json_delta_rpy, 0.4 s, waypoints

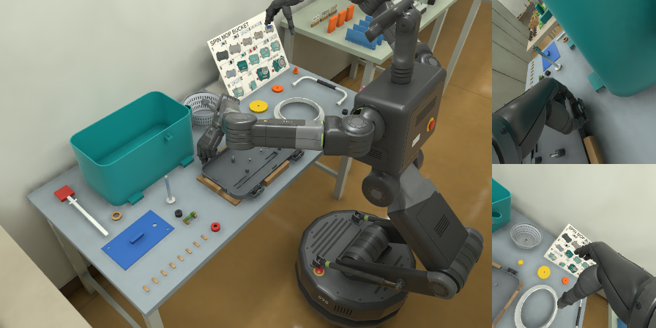R 551 -57 1127, 0 0 -100, 100 0 0, 96, tips 15 -12 123, 21 106 124, 4 106 125, -13 107 122, -28 104 102. L 563 339 743, 0 0 -100, 1 -100 0, 21, tips 16 -21 124, 15 -69 125, 7 -45 62, -10 -44 56, -22 -41 51. Base. Camera -301 1102 1848, 47 -53 -71, -75 -66 0

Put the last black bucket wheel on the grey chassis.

{"right": {"position": {"x": 0.1, "y": -0.3, "z": -0.1}, "rotation": {"roll": 0.1, "pitch": 0.0, "yaw": 0.0}}, "left": {"position": {"x": -0.6, "y": -0.7, "z": -2.5}, "grip": 0.25, "thumb": {"thumb_x": -0.1, "thumb_y": 1.6, "thumb_z": 0.0}, "index": {"index_x": -0.4, "index_y": -1.6, "index_z": -0.1}, "middle": {"middle_x": 0.0, "middle_y": 0.8, "middle_z": 0.5}, "ring": {"ring_x": -0.1, "ring_y": 0.6, "ring_z": 0.2}, "little": {"little_x": 0.3, "little_y": 0.0, "little_z": 0.0}}}
